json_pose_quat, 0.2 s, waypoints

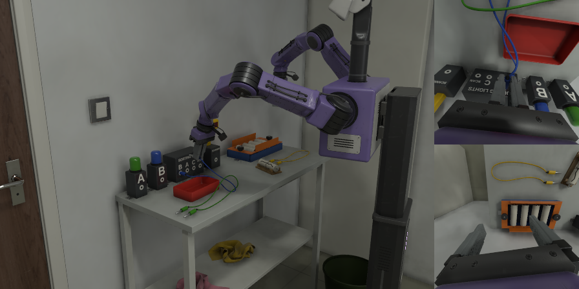R 505 -432 1102, 0 0 -100, 0 100 0, 94. L 611 181 978, 31 -8 -95, 25 97 0, 12. Camera -238 1514 1479, 48 -83 -28, -87 -49 -1
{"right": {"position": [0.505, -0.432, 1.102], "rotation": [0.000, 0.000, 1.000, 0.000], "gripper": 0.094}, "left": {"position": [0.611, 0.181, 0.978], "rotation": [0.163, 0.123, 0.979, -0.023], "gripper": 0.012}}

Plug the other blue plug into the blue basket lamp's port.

{"right": {"position": [0.505, -0.432, 1.103], "rotation": [0.000, -0.001, 1.000, 0.000]}, "left": {"position": [0.626, 0.216, 0.971], "rotation": [0.160, 0.101, 0.982, -0.015], "gripper": 0.000}}
